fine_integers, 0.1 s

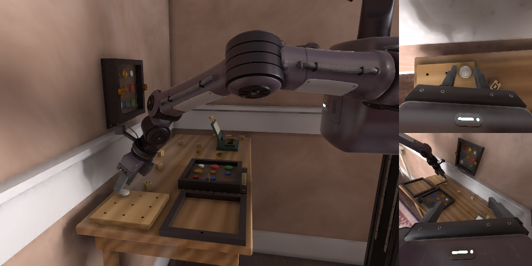R 334 -381 350, 80 48 -36, 59 -74 31, 110. L 713 115 49, 54 -9 -84, -16 -99 0, 41. Base. Camera 368 771 383, 17 -95 -25, -98 -17 0
33370,-38126,35029,-22567,-10714,-17086,11000,71259,11510,4905,29599,-2463,8838,4140,0,0,0

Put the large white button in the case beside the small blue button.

33396,-38118,35020,-22570,-10724,-17081,11000,71296,11494,4677,29599,-2457,8832,4140,-3,14,-3
